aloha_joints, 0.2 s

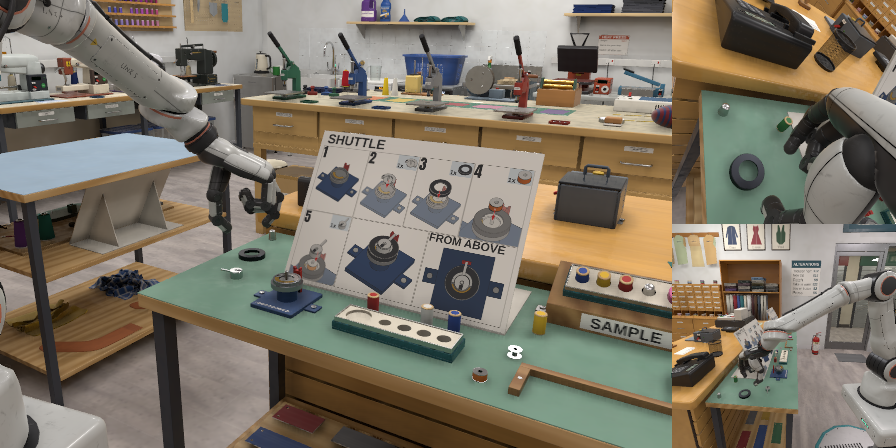R joints -5 14 104 -57 51 66, 679 -40 78, 3 -1 -100, 69 -72 3, 38, tips 22 26 167, 22 108 168, 9 62 105, -14 57 94, -30 56 84. Torso joints 424. Camera -317 -595 447, 89 33 -31, 35 -94 2
[-0.086, 0.248, 1.821, -1.001, 0.883, 1.154, 0.28, 0.022, 0.026, 0.167, 0.022, 0.108, 0.168, 0.009, 0.062, 0.105, -0.014, 0.057, 0.094, -0.030, 0.056, 0.084, 0.424]

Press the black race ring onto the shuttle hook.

[-0.073, 0.294, 1.787, -0.942, 0.873, 1.093, 0.28, 0.021, 0.026, 0.167, 0.022, 0.108, 0.168, 0.008, 0.062, 0.105, -0.014, 0.057, 0.093, -0.030, 0.056, 0.084, 0.424]
